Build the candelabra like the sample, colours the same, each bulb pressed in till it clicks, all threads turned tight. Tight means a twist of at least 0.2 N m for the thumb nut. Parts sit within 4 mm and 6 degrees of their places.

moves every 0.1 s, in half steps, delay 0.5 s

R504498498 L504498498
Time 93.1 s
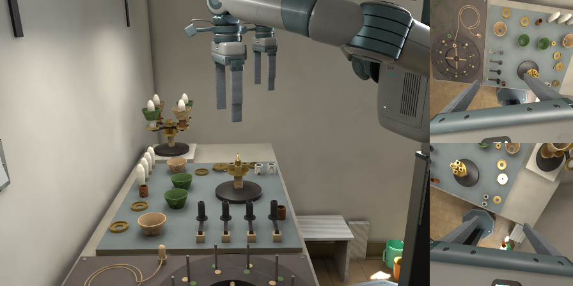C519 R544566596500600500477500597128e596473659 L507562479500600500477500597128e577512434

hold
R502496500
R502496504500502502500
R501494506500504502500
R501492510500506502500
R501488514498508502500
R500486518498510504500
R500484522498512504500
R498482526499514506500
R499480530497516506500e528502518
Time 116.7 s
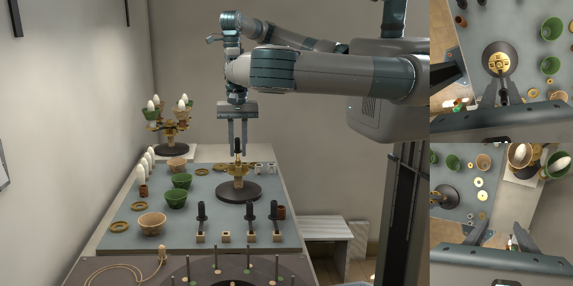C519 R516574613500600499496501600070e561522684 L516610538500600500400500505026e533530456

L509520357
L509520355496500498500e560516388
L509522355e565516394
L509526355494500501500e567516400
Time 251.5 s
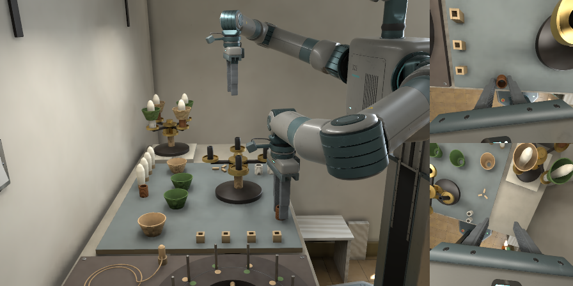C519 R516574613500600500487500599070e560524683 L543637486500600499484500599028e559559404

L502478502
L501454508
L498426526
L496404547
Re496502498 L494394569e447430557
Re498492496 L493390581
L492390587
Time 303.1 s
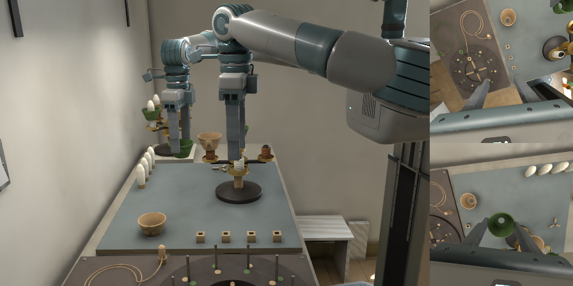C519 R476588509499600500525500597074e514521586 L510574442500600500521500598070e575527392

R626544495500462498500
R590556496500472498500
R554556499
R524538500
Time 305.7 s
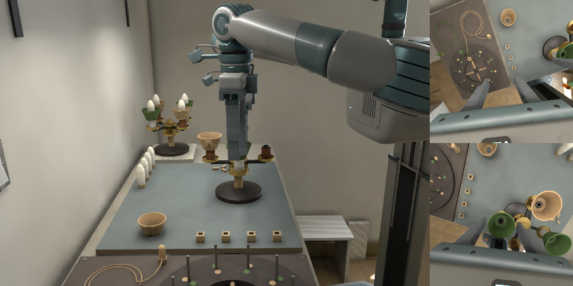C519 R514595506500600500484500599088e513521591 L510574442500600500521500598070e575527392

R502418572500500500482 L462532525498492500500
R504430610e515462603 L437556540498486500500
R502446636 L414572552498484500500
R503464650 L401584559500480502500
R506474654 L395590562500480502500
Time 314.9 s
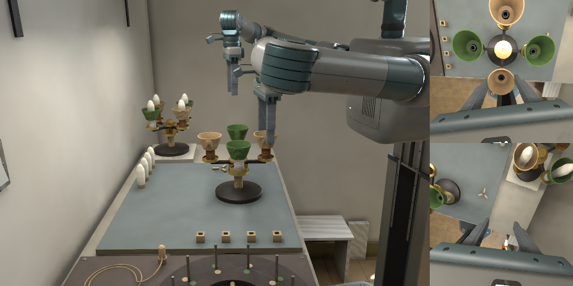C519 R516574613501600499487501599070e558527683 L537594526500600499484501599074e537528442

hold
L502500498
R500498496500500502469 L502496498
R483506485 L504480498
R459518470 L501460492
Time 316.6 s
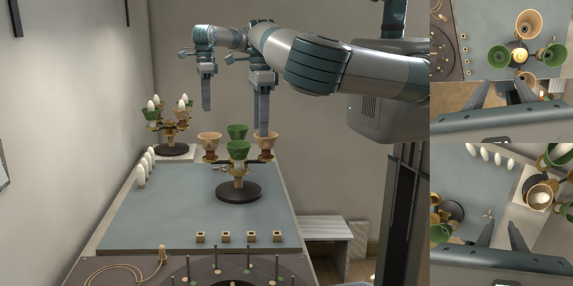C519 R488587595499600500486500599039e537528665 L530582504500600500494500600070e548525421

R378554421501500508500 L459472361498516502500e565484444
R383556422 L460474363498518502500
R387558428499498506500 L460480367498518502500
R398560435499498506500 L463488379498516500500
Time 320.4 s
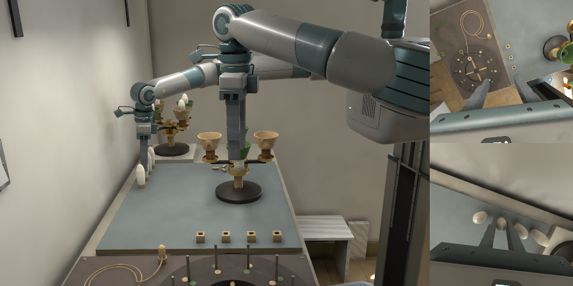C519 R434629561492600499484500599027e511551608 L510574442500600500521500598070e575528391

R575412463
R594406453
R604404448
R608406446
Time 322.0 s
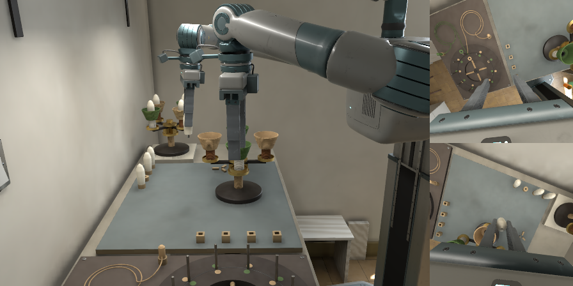C519 R481580535491600499484500599027e516520616 L510574442500600500521500598070e575527391

R510558499e492532499
R504538502e496518500
hold
hold
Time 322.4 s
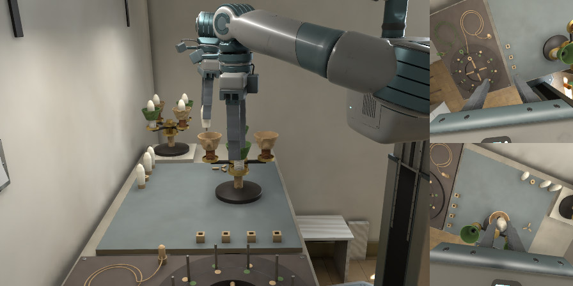C519 R493578529492600499484500599027e515518613 L510574442500600500521500598070e575527392

hold
hold
hold
hold
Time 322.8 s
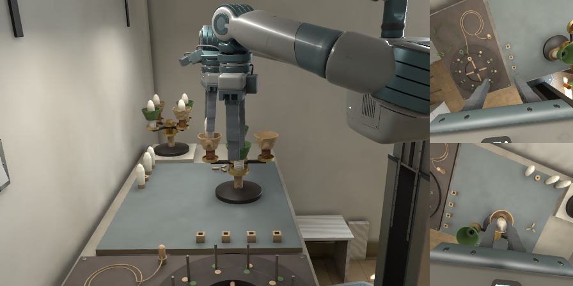C519 R494586528492600499484500599027e515521613 L510574442500600500522500598070e575528392

hold
R502498504
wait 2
R500504504
R500510504
R500516504
R502516502
R502518502
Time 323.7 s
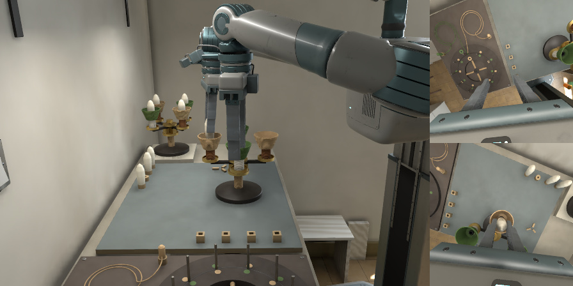C519 R494586528492600499484500599027e515521613 L510574442500600500521500598070e575528392

R502522502
R502528502
R502532502
R502532502
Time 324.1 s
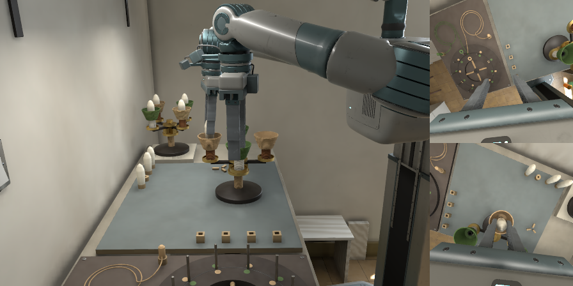C519 R494588529492600499484500599027e515522613 L510574442500600500521500598070e575528392

R502536504
R502538504
R502536504500500498500
hold
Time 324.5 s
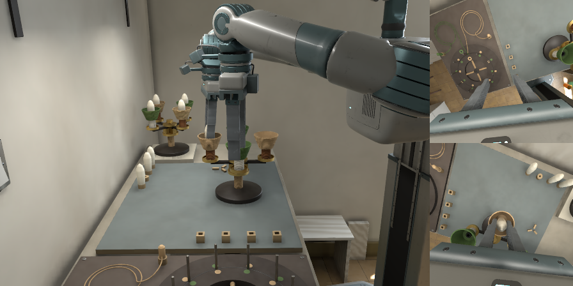C519 R494592528492600499484500599027e514524613 L510574442500600500521500598070e575528392

hold
hold
R504522504
R506508503
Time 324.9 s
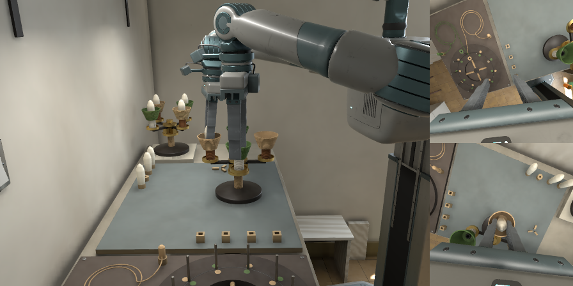C519 R493592528491600498484500599027e514525613 L510574442500600500521500598070e575528392

R506498503
R506490503
hold
hold
R504490504
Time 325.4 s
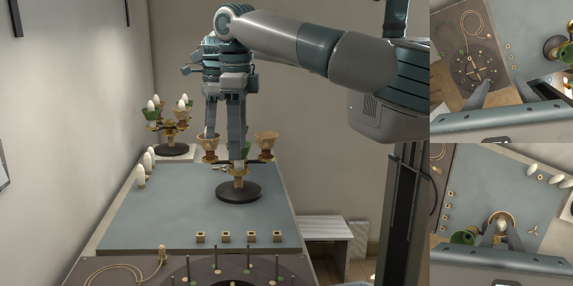C519 R493592528490600498484501599027e514525614 L510574442500600500521500598070e575528392

R504490504
hold
hold
R502494504
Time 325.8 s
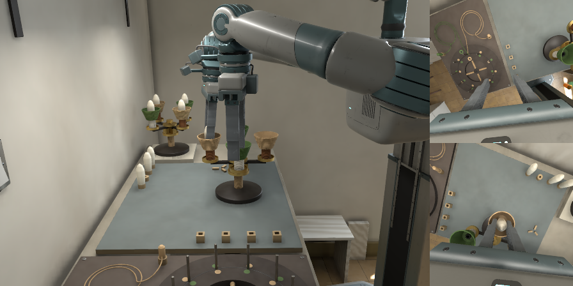C519 R493592528491600498484500599027e514525614 L510574442500600500522500598070e575528392

R502496504500500498510
R502496504500500498509
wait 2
R502498502
R502474502
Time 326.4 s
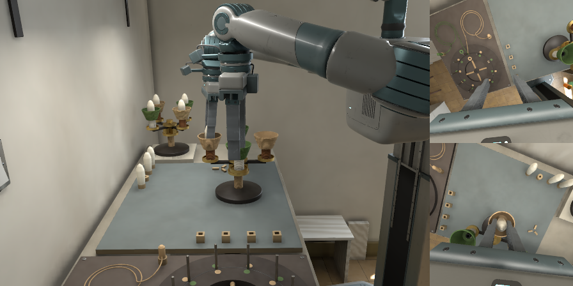C519 R493592528491600498484500599027e514525614 L510574442500600500521500598070e575527391

R500444502
R494414505
R481402508500500500513
R451428518e507466493
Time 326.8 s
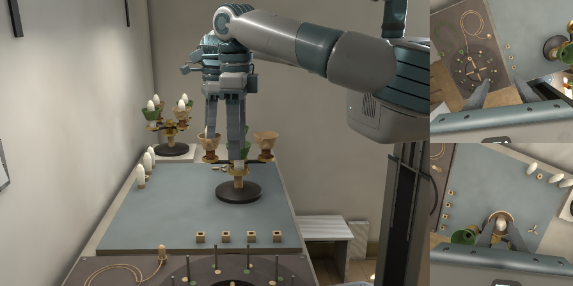C519 R493592529492600498484500599036e514525614 L510574442500600500521500598070e575528392

R420468525
R395516534
R383550539
R377572539
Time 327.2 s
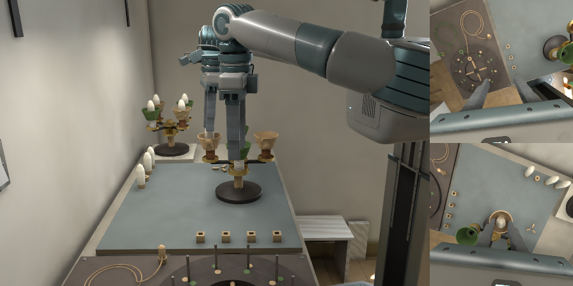C519 R492581529492600498484500599038e515519613 L510574442500600500522500598070e575528392

R377582541
R377586541
R379588539
R377588539
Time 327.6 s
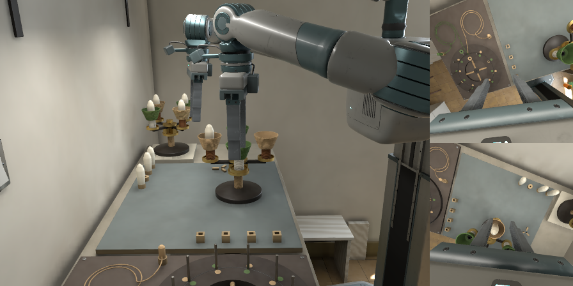C519 R481578532492600498484500599049e515518613 L510574442500600500521500598070e575528392

R379590539
R387590536
R399590533
R426576525
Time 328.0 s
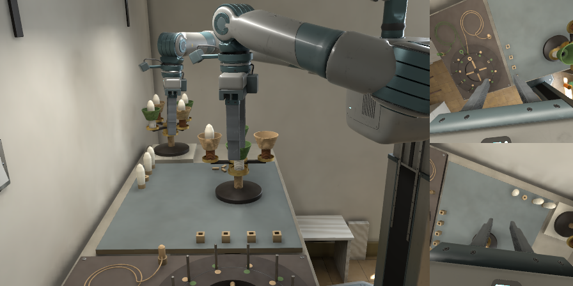C519 R461591538493600498484501599049e513527611 L510574442500600500521500598070e575528392

R451560518
R475538510
hold
hold
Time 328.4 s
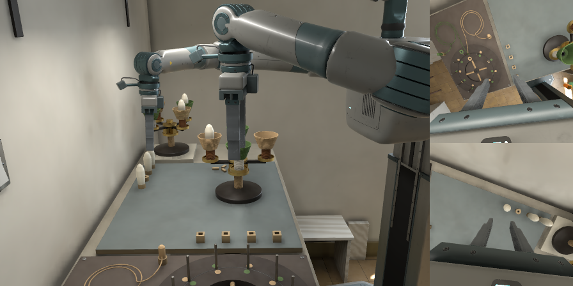C519 R440607544493600498484501599049e511539600 L510574442500600500521500598070e575528391

hold
hold
hold
hold
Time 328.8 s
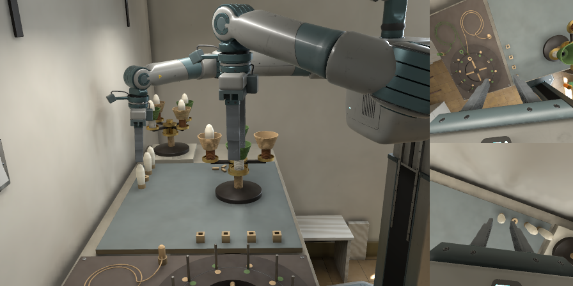C519 R434614546492600498484500599049e510543595 L510574442500600500521500598070e575528391

R504498502
hold
R504498502
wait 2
R504518502
R504540502
R504562502
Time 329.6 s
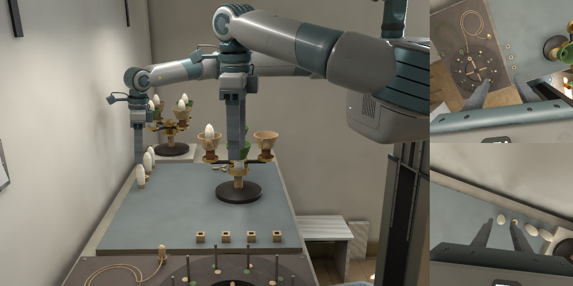C519 R433615546492600499484500599049e510544594 L510574442500600500521500598070e575528391

R504572502
R504564504
R504546504
R504526504
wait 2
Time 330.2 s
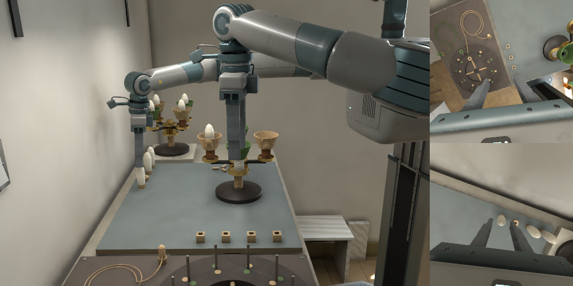C519 R433620546492600498484500599049e510547594 L510574442500600500521500598070e575528391

R504500502500500500460
R502500502500500500460
R502498504500500500469
hold
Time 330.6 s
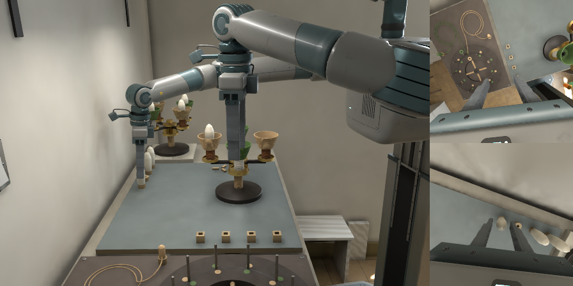C519 R434629546492600499484500599049e511552594 L510574442500600500522500598070e575528391

R504496504
R504480504
R504456502
R504420502
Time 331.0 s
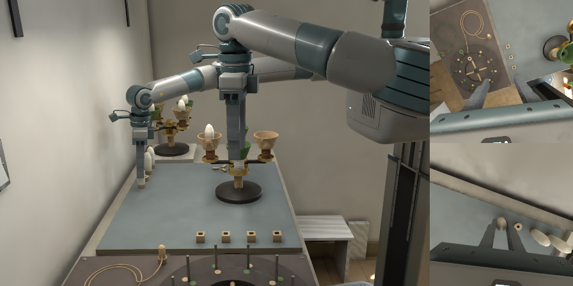C519 R434629545492600499484500599027e511552593 L510574442500600500521500598070e575528391

R504388502
R508364501
R514352497
R533356487
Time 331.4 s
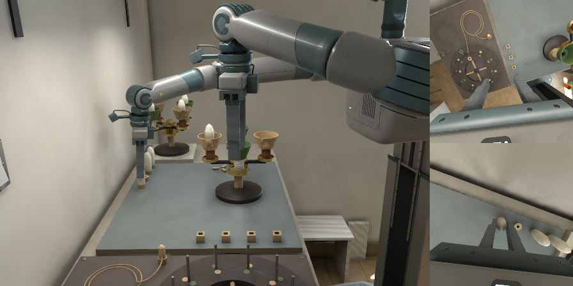C519 R434629546492600499484500599027e511552593 L510574442500600500521500598070e575528391

R558366475
R585388462
R608410452e511440537
R626432445
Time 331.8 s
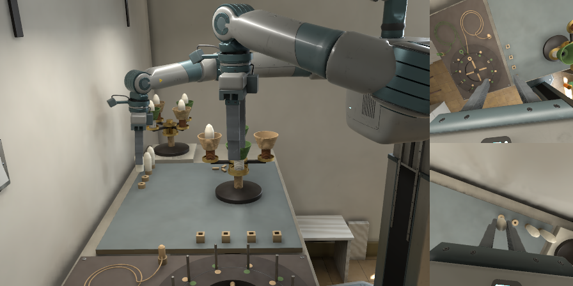C519 R434614546492600499484500599027e510544595 L510574442500600500522500598070e575528391

R633448440
R639458437
R639462435
R639462435
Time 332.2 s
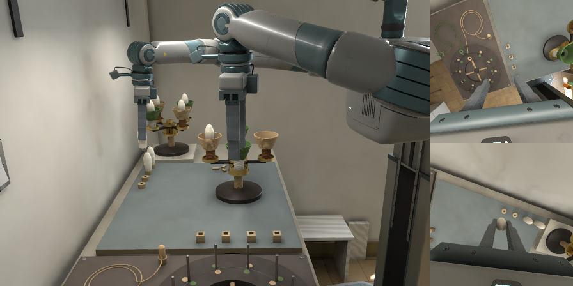C519 R440593542491600499484500599027e511531599 L510574442500600500521500598070e575528391

R641464433
R641462433
R641464433
R641464433
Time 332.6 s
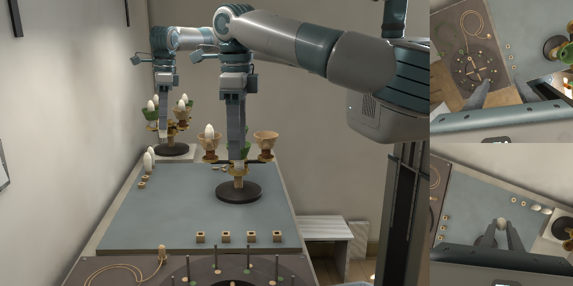C519 R460584533491600499484500599027e513524605 L510574442500600500521500598070e575528391

R639468435e510462451
R635484438
R623504443
R595538457
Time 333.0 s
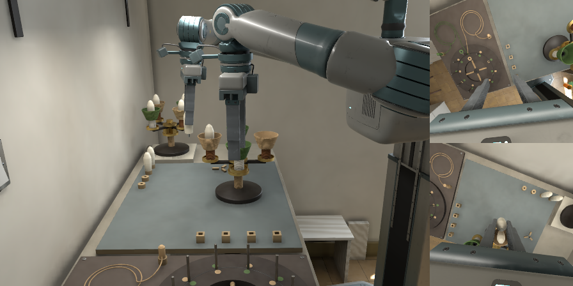C519 R483577521491600499484500599027e515517602 L510574442500600500521500598070e575528392

R562566472
R531574489
R516566497
R506542501
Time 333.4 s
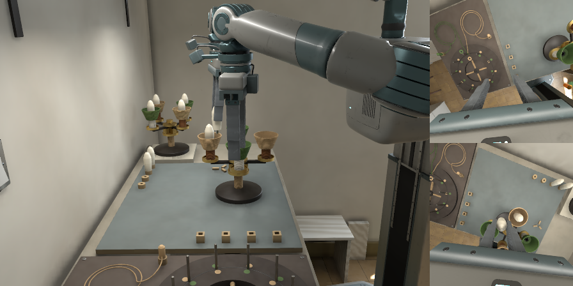C519 R502573512491600499484500599027e516512597 L510574442500600500521500598070e575528392

hold
R504506502
hold
hold
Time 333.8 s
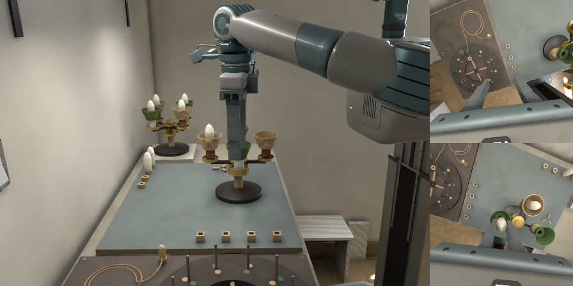C519 R514581506492600499484500599027e515515592 L510574442500600500521500598070e575528392

hold
hold
hold
hold
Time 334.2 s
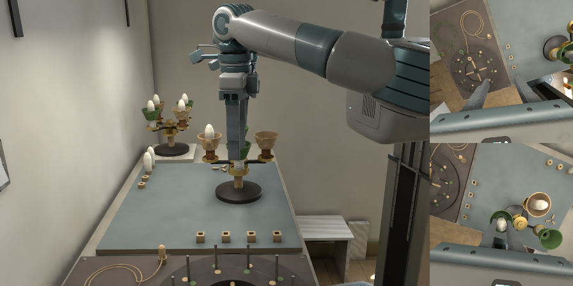C519 R515586506492600499484500599027e514518591 L510574442500600500521500598070e575528392

R500498504
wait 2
R500504504
R500510502
R500514502
R502516502
R502520504
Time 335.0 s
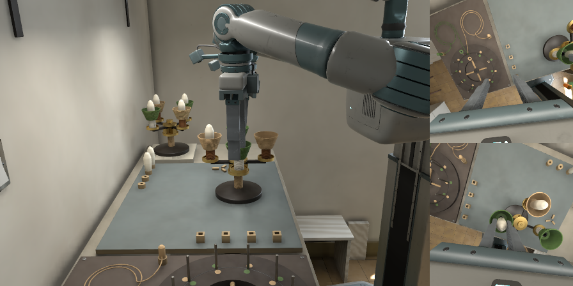C519 R514586506492600499484500599027e514518592 L510574442500600500521500598070e575528392

R502522504
R502528504
R502532504
R502534504
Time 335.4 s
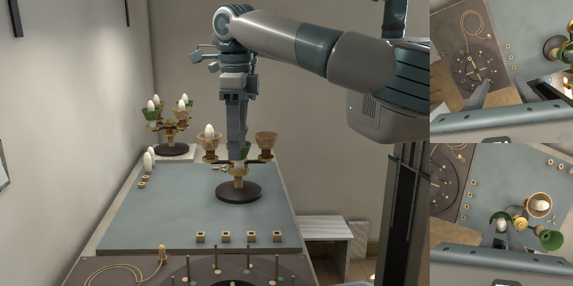C519 R514588506492600499484500599027e514519592 L510574442500600500521500598070e575528392

R502540504
hold
hold
R501538506
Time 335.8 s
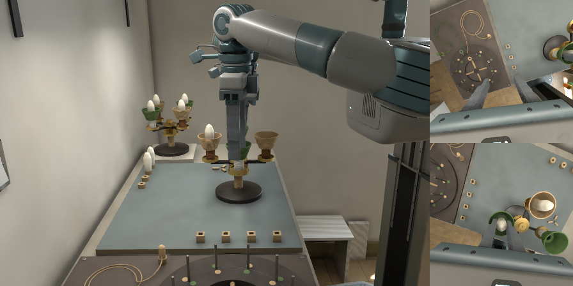C519 R514591506492600498484501599027e513521592 L510574442500600500521500598070e575528392

hold
hold
R501524508
R501510508
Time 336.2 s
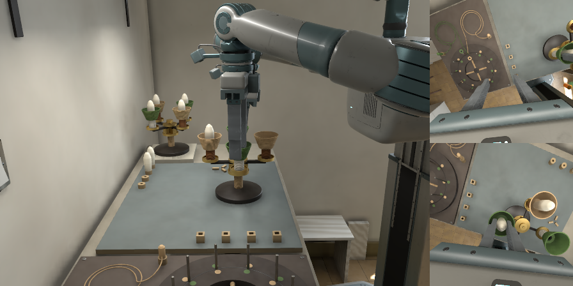C519 R514592505491600498484500599027e513522591 L510574442500600500521500598070e575528392

R503500508e502492500
R503492508e502490502
R503490508
hold
R503490506
hold
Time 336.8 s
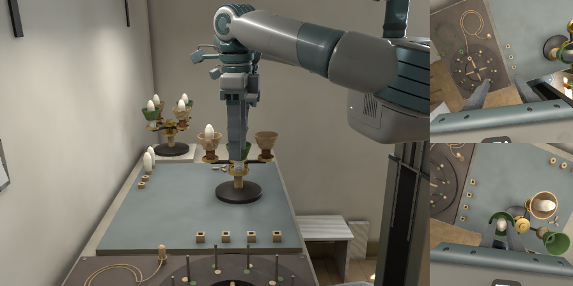C519 R514592505491600498484500599027e513522591 L510574442500600500521500598070e575528392

hold
R502494504
R502498504502500500510
R502498504502500500509
